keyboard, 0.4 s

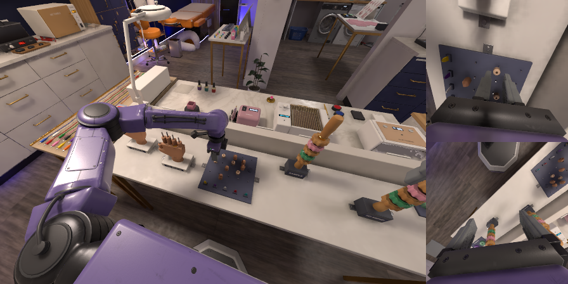R 373 224 75, 0 100 0, -65 0 76, 94. L 13 556 388, 0 100 0, 29 0 96, 27. Base. Camera 619, 0 76 65, 100 0 0

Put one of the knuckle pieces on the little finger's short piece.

L> f8
